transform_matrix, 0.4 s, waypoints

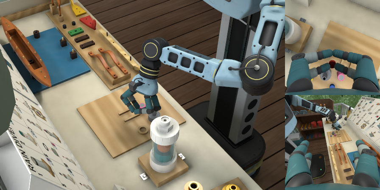R 335 -316 332, 20 89 -41, 97 -23 -2, 112, tips 19 -66 131, 19 66 131, -19 66 131, -19 -66 131. L 518 155 75, 44 17 -88, 37 -93 1, 0, tips 19 7 108, 19 -7 108, -19 -13 108, -19 12 108. Base. Camera 1013 951 1080, -39 -60 -70, -84 55 0
right matrix: 0.114 0.973 0.199 0.335 0.391 -0.229 0.892 -0.316 0.913 -0.024 -0.406 0.332; gripper: 0.112; thumb: 0.019 -0.066 0.131; index: 0.019 0.066 0.131; middle: -0.019 0.066 0.131; ring: -0.019 -0.066 0.131
left matrix: 0.819 0.372 0.437 0.518 0.331 -0.928 0.169 0.155 0.469 0.007 -0.883 0.075; gripper: 0.000; thumb: 0.019 0.007 0.108; index: 0.019 -0.007 0.108; middle: -0.019 -0.013 0.108; ring: -0.019 0.012 0.108
base: 0.000 0.000 0.000

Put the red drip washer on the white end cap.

right matrix: 0.114 0.973 0.200 0.335 0.392 -0.229 0.891 -0.316 0.913 -0.023 -0.408 0.332
left matrix: 0.862 0.214 0.460 0.530 0.192 -0.977 0.094 0.248 0.470 0.007 -0.883 0.202; thumb: 0.019 0.006 0.108; index: 0.019 -0.006 0.108; middle: -0.019 -0.011 0.107; ring: -0.019 0.011 0.108
